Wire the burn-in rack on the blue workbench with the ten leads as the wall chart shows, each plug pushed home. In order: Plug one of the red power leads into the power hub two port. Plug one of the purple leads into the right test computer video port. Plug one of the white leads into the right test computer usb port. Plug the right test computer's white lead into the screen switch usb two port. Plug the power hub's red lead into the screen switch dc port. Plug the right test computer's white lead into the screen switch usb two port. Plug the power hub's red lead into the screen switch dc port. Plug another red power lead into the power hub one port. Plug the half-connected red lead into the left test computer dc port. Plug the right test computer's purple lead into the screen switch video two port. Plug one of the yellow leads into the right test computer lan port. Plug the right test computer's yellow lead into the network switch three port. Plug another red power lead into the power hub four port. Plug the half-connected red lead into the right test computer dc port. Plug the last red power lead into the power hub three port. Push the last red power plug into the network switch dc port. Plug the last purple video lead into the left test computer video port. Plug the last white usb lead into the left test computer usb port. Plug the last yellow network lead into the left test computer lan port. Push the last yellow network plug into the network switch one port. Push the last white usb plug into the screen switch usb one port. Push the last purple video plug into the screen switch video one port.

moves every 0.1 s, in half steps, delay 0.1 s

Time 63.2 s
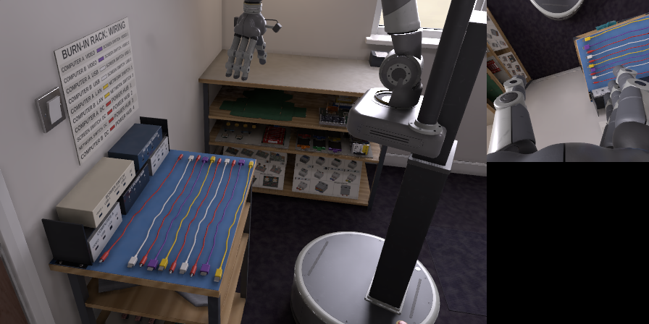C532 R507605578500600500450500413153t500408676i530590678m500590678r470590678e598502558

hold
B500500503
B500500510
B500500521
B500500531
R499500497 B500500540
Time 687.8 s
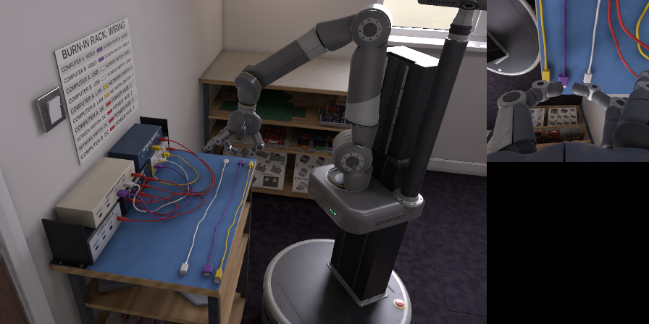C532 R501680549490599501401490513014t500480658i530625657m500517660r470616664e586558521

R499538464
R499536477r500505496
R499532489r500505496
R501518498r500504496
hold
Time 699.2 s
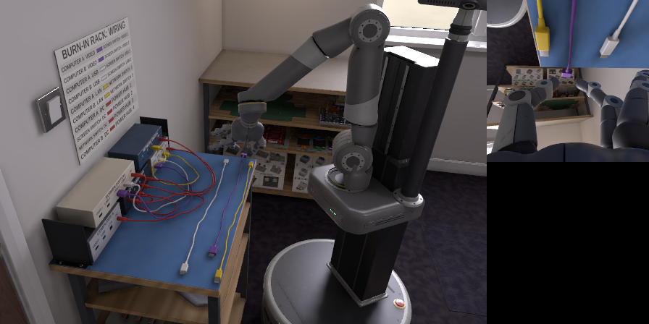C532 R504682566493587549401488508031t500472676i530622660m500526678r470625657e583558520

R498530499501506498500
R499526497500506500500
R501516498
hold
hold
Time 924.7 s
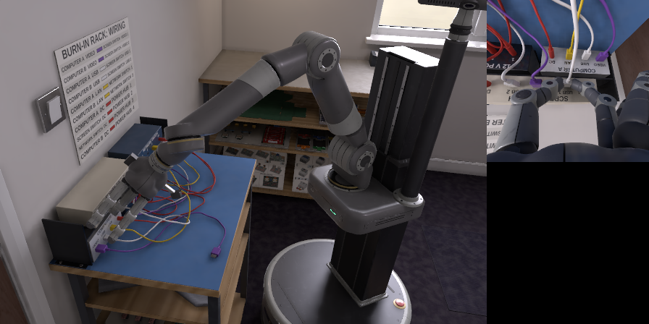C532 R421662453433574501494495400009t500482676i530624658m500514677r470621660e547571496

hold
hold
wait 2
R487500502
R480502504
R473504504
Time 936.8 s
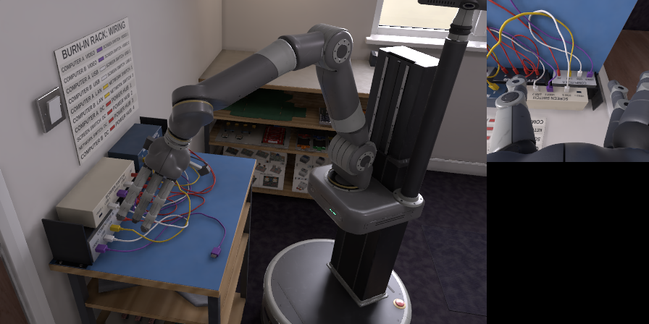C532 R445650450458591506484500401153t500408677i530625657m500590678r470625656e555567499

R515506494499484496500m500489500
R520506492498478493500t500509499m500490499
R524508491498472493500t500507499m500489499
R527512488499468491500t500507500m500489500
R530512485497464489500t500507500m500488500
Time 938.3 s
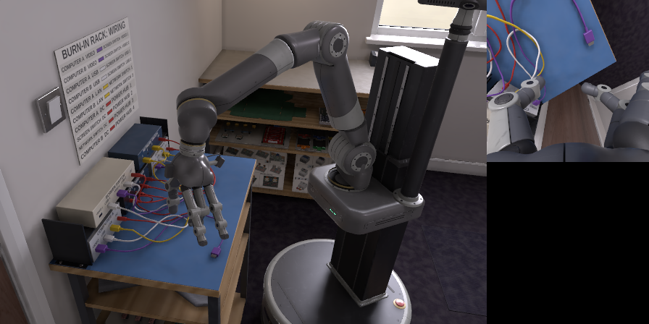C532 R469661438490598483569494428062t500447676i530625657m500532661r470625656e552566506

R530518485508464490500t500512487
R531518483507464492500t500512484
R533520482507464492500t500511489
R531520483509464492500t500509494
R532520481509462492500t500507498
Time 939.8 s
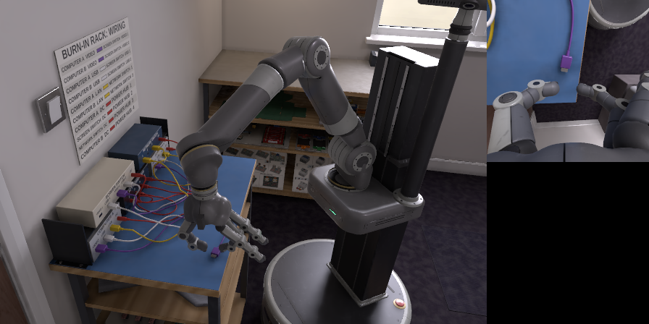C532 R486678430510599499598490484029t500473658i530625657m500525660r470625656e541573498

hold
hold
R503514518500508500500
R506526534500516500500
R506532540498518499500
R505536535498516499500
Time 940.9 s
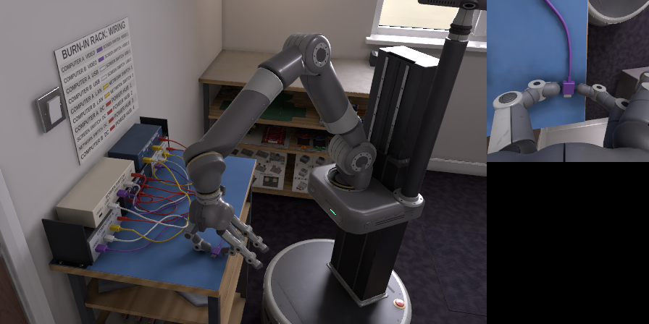C532 R487689439509600497595490470027t500475656i530625657m500525660r470625656e542572501

Rt500498502
Rt500501502m500496500
Rt500503501m500495500
Rt500503501
Rt500503501m500495500
R504506499t500503501m500495500
Rt500503501m500495500
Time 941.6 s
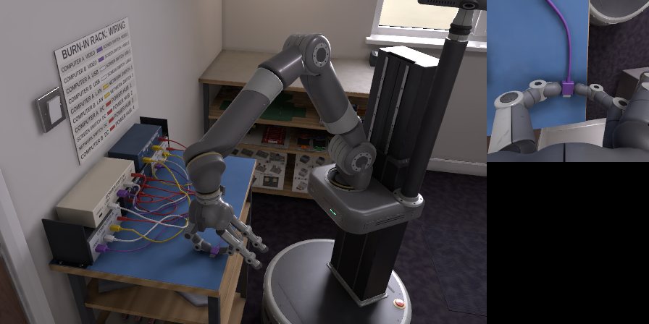C532 R487689439509600497595490470020t500477657i530625657m500519660r470625656e542572502

Rt500501500i500499501m500498499r500499501
Rt500504498i500494505m500492495r500494505
Rt500508496i500493506m500486492r500493506
Rt500509496i500492506m500485492r500492506
Rt500510496i500492506m500485492r500492506
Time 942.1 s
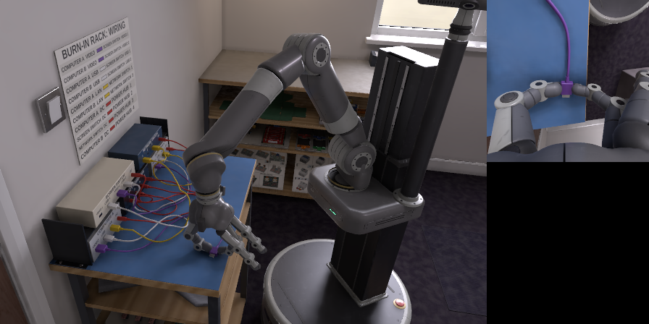C532 R487689439509600497595490470015t500478656i530618662m500516659r470618662e542572501

Ri500492506m500485493r500492506
Ri500492505r500492505
Ri500492505r500492505
Ri500492505r500492505
R504502499i500492505r500492505
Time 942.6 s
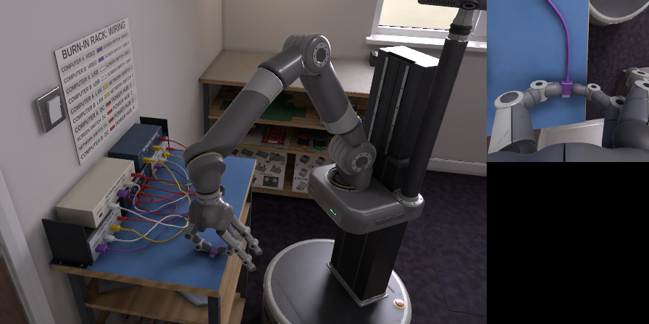C532 R487689439509600497595490470015t500478656i530605671m500516659r470605671e542572502

R504484499i500492505r500492505
R503460499i500493504r500492504
R500438500
R497430497
R488438479500496500500r500498501
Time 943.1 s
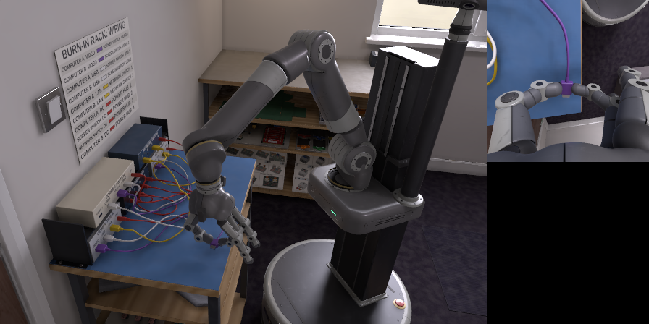C532 R487677438510599497595490471015t500478657i530597676m500516659r470596676e547570503

R474452458500492500500
R463480439501490498500
R457502427501488498500
R457518427500486500500
R463526435499488502500
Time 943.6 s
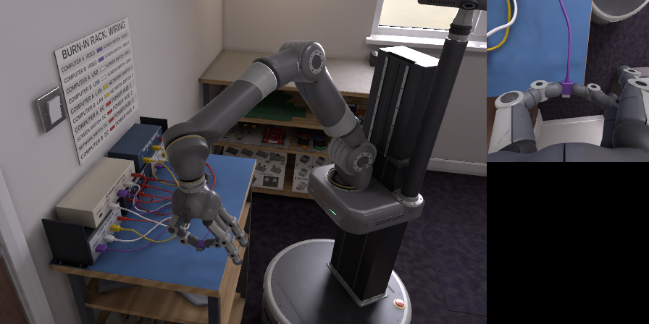C532 R477672422511599498597489481015t500478657i530597676m500516659r470595676e535579494

R474540451499492502500
R487554464
R492558472
R496552475
R496538473
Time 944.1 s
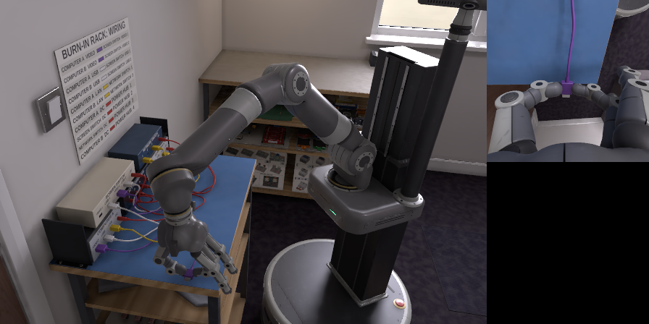C532 R473685412511599499598489484015t500478657i530597676m500516659r470595676e527589485

R496522473
R497508484
hold
hold
hold
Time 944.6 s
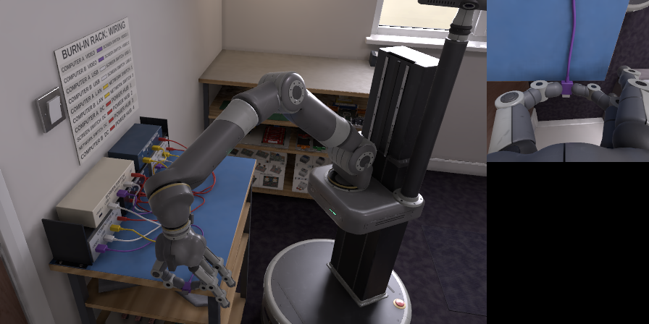C532 R473688408510599498598490484015t500478657i530597676m500516659r470595676e526592482

hold
Rt500505498m500492497
Rt500501500m500499500
Rt500498500m500501500
Rt500497499m500502499
Rt500496500m500503499
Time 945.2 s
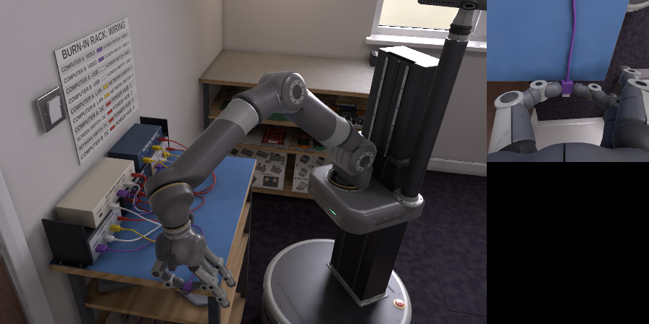C532 R473688408510599498598490484019t500476657i530597676m500518660r470595676e526592483

Rt500496500i500508496m500506499r500508496
Rt500498501i500516491m500505500r500517491
Ri500520487r500520488
Rt500500501i500516488m500501501r500516489
Ri500512490r500513490
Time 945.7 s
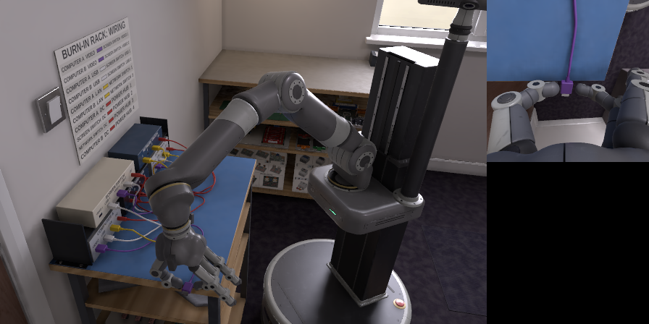C532 R473688408510599498598490484027t500473658i530616664m500524660r470614665e526592483

R500492500i500508493r500509492
R500476500r500506495
R500460500501500504500
R499450497501500509500
R499450496502500513500i500501499r500501499
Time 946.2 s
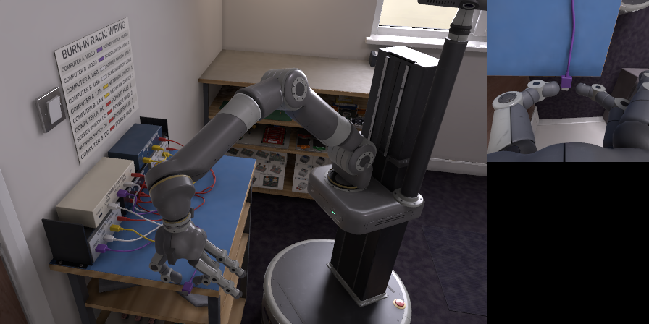C532 R472680408507600498598493484027t500473658i530624657m500524660r470624657e529589483

R499462497504500514500
R498476499503500509500
hold
R500498500
hold
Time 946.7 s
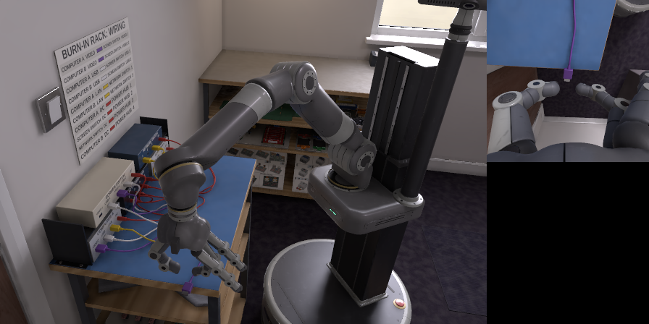C532 R472675408500600500599500484027t500473658i530624657m500524660r470625657e533585483

hold
Rt500498503m500503503
Rt500484514m500517513
Rt500463520m500541519
Rt500447516m500551515
Rt500450505m500543505
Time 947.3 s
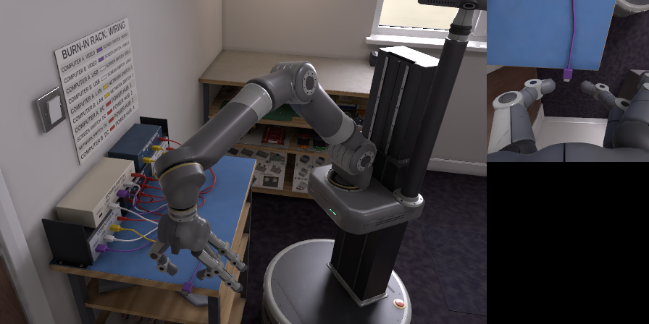C532 R472675408500600500599500484079t500450675i530624657m500552678r470625657e533585483

Rt500470499m500529498
Rt500484496
hold
hold
R500500500497500501500t500506499m500492500
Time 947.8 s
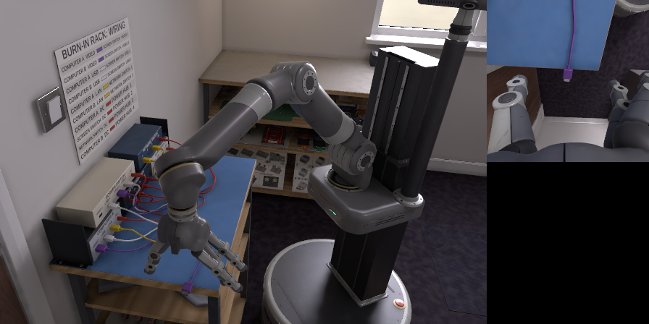C532 R472675408500600500599500484153t500409676i530624657m500591678r470625657e533585483

R501502503493500502500t500511500m500488500
R501502503492502504500t500511500m500489500
R501502503490502505500t500510499m500490499
R503502503487500506500t500508499m500489499
R502502507487500506500t500506500m500489500
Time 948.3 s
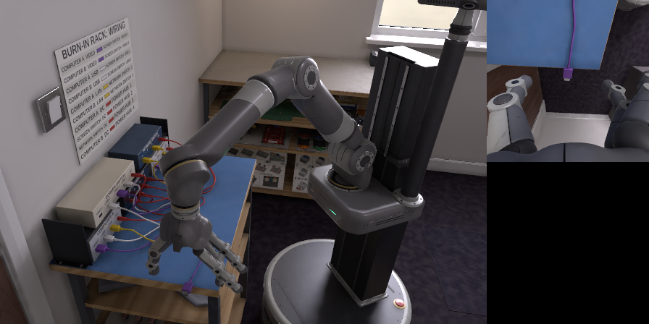C532 R472676408496600492599503483126t500424676i530624657m500572678r470625657e535581488

R503504505485502506500t500506500m500488500
R503506505485502508500t500507500m500488500
R502504507483502507500t500508500m500488500
R505504504483500507500t500508500m500488500
R504506506482500509500t500508500m500488500
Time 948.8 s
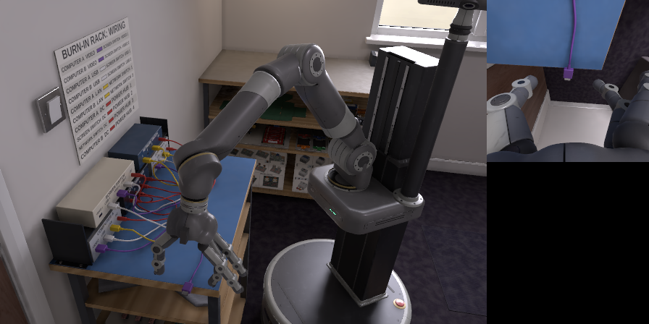C532 R473677409490597479598506481101t500432676i530625657m500556678r470625657e539575496

R504504506482502509500t500509500m500488500
R504504508482502509500t500509500m500488500
R503506505482500509500t500510500m500488500
R503506505482498509500t500510500m500488500
R503506505484500510500t500509500m500488500
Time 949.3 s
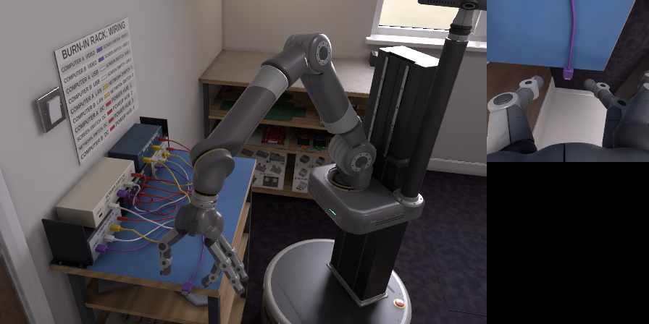C532 R474678410481591464597512479071t500444676i530625657m500538678r470625657e544571504

R503506505485500508500t500511500m500490500
R503506503485500506500t500512500m500495500
R503506505487500506500t500512500m500497500
R503504503489498507500t500512500
R501502503492498506500t500513499
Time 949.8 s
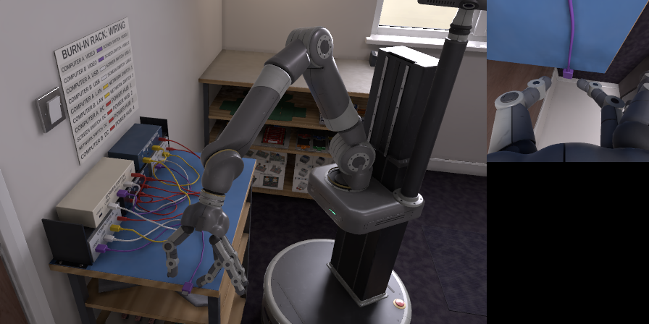C532 R474680411475584452596516477045t500460676i530625657m500527678r470625657e545569509

R501502503492500504500t500504498i500499501m500493498r500499501
R501502503495500503500t500514496i500496504m500477492r500495505
R502502501495500503500t500502500i500501500m500499500r500500501
R500502500t500510498i500497503m500491497r500497503
Rt500499502i500502498m500513504r500502498
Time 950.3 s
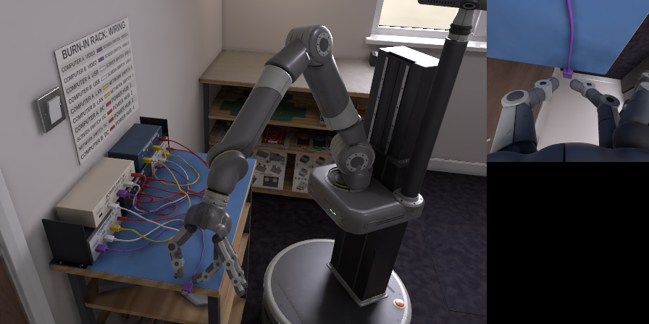C532 R474680411472580448595518476021t500472674i530624658m500516675r470623659e545569512

Ri500501499
hold
Rr500503497
hold
hold
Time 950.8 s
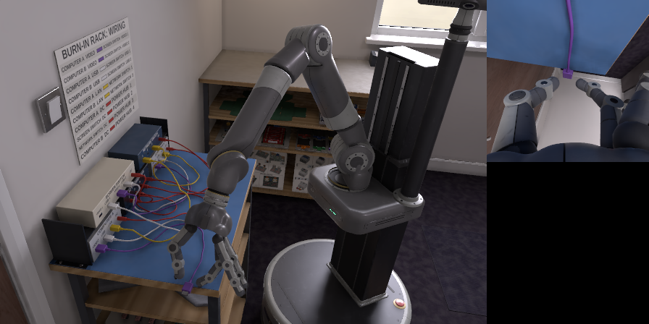C532 R474680411472580448595518476031t500471676i530624657m500526678r470622659e544569512

R497512501494504500500
R496526501487506500500
R494530500487508500500
R494524500489508501500
R500516500494504500500
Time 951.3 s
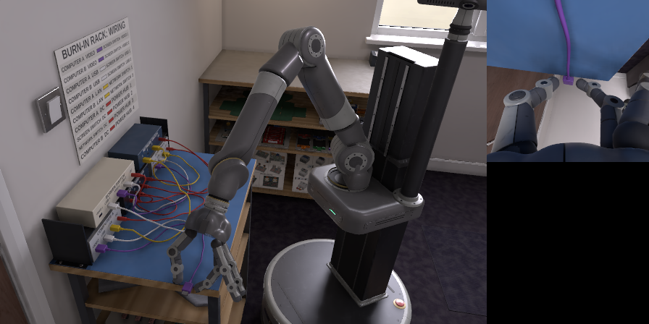C532 R473686411469576443594515469031t500471676i530624657m500526678r470622659e540572514

R499506502
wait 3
Rt500505500m500495500r500503497
hold
Rt500506500
Rt500506500m500494500r500503497
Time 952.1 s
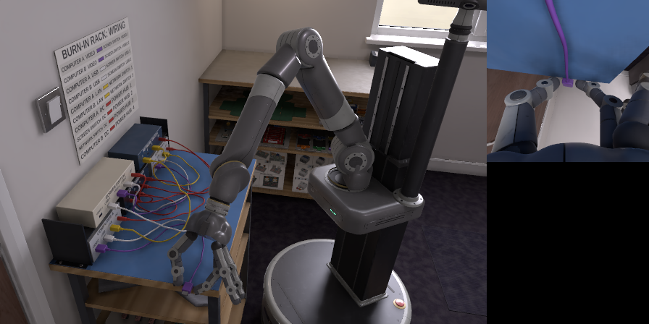C532 R473686410469575442594515469027t500474676i530624657m500524678r470622660e539572514

Rt500506500m500494500
Rt500507499m500494499
Rt500507499m500493499
Rt500508497i500499500m500488496r500503497
Rt500521491i500495504m500467484r500500499
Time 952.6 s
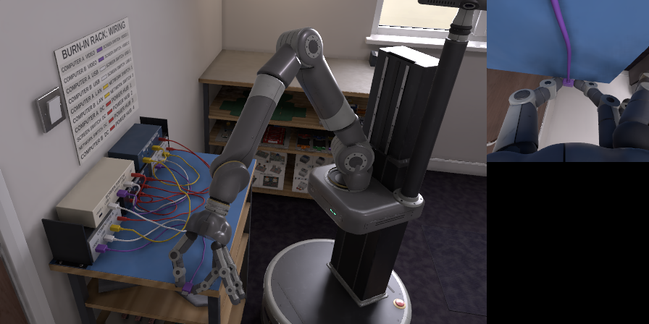C532 R473686410469575442594515469019t500479677i530624657m500520679r470621660e539572514

Rt500533482i500493506m500451468r500497503
Rt500536480i500492506m500446463r500494505
Ri500492506r500494504
Ri500492506r500493505
Ri500492505r500495504
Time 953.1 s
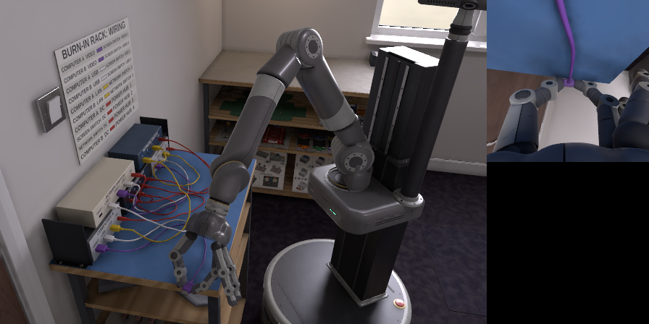C532 R473686410469575442594515469014t500482675i530613666m500519678r470612668e539572514

Ri500492505r500493504
Ri500516488r500512490
Ri500516488r500508494
Ri500515488r500508494
Rr500508494
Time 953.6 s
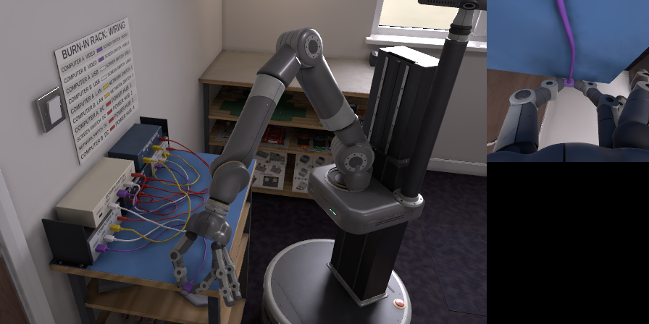C532 R473686410469575442594515469014t500482675i530622659m500519678r470613667e539572514

hold
hold
Rr500508493
hold
hold
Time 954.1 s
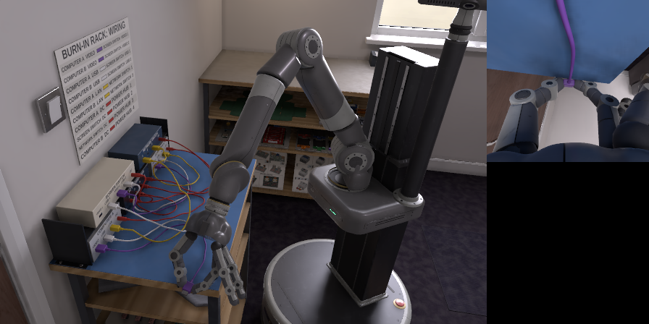C532 R473686410469575442594515469014t500482675i530626656m500519678r470620661e539572514

hold
R501478504503500497500
R500452506506502494500
R497426508506504494500
R492414510507510492500
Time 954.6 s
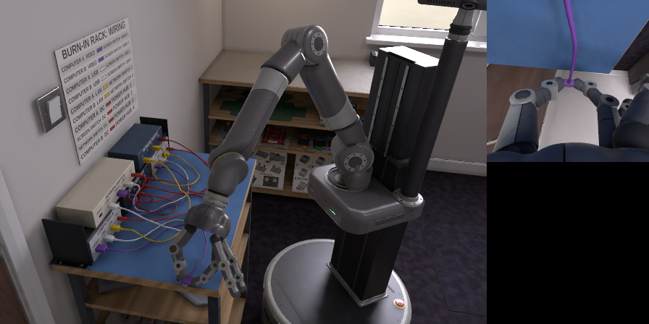C532 R473677412470578444594513467014t500482675i530626656m500519678r470621660e545569515

R476410522503526491500
R460414533501544492500
R449432540497554495500
R444452541495558496500
R444476541494558498500
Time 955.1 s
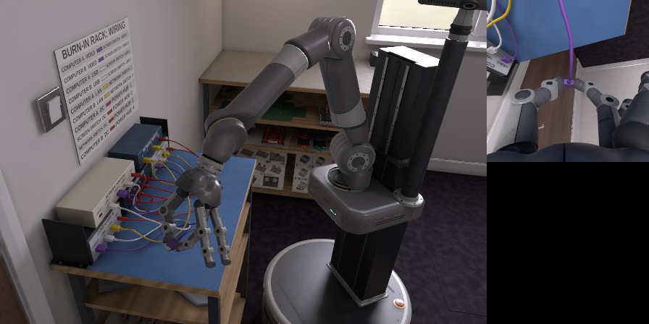C532 R462657421456580458574505433014t500482675i530626656m500519678r470621660e560563509

R445490539494558498500
R447498539496558501500
R444500541496558501500
R445500539496558501500
R443502538495558503500
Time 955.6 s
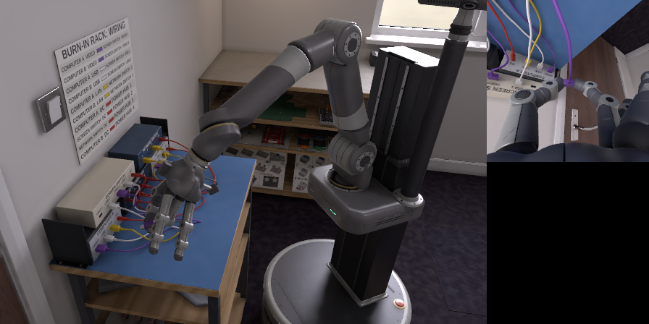C532 R446656432441579483528500404014t500482675i530626656m500519678r470621660e560564500

R446504537495556503500
R448506535497554503500
R446514530500542506500
R442524521503528509500
R447526514506514508500
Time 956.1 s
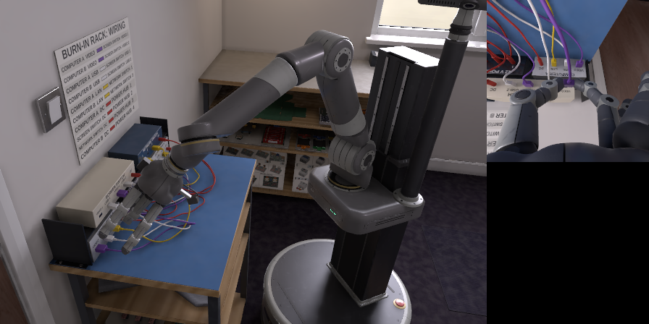C532 R431659441436576507485497401014t500482675i530626656m500519678r470621660e552571489

R460522508506504506500
R475514504
hold
hold
hold
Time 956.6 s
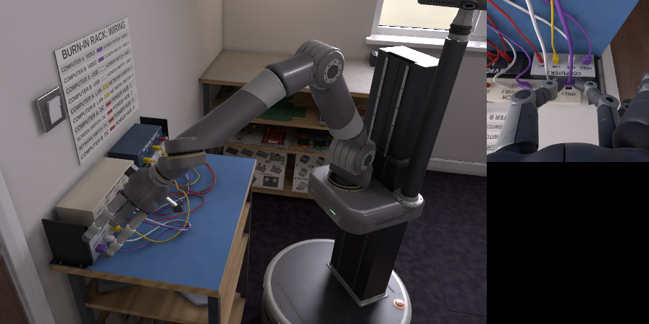C532 R425662443434574510483499401014t500482675i530626656m500519678r470621660e548574486

R500500500499500502500
hold
hold
R492502499504498506500
R485502499506494508500
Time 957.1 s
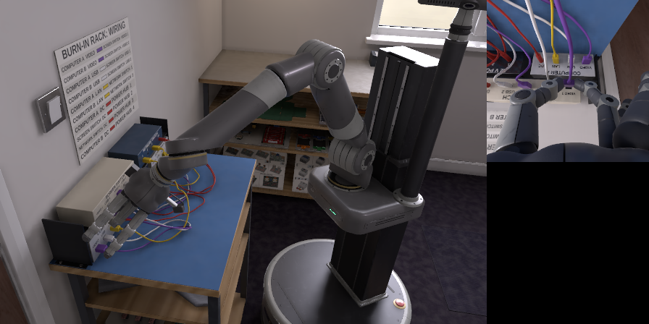C532 R424662443431572511485500401014t500482675i530626656m500519678r470622660e548574485

R483502501504494506500
R480500504503496505500
R480500502
R482500503
R482500503
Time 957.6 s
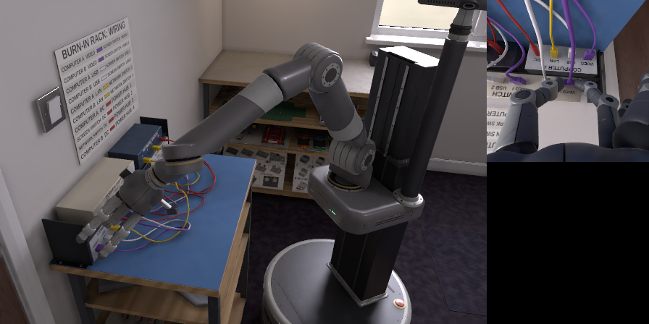C532 R420662443429570510487502401014t500482675i530626656m500519678r470622660e546576484

R480502504
R475502504
R473504504
R478504503
hold
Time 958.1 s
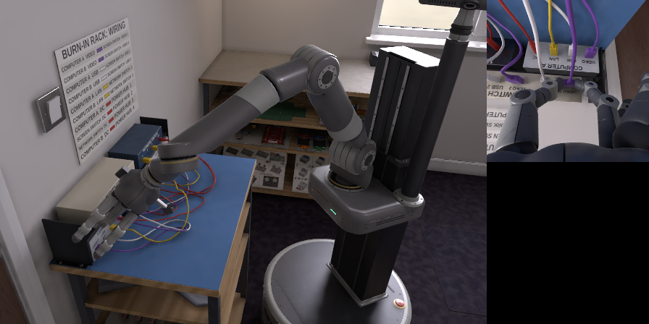C532 R418662443430570510487502401013t500482674i530626656m500519678r470622660e544577484

hold
R487502502
R494502500
R500500500
R504500499
R504500499
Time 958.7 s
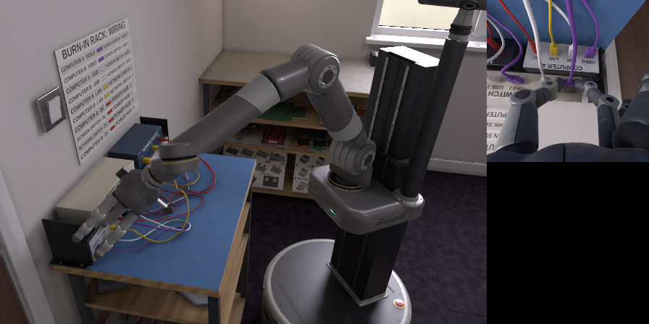C532 R418662443429570510487502401014t500483674i530626656m500519678r470622660e545576484

hold
hold
Rt500518493m500469486
Rt500501500m500499500r500501500
Rt500499500m500501500
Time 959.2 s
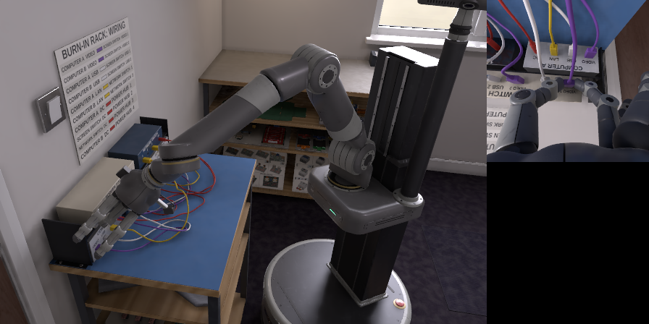C532 R418662443429570510487502401015t500481675i530626656m500520679r470622660e545576484

Rt500498499m500502499
Rt500497499m500502499
Rr500500501
Rr500499501
Rt500498500r500499501
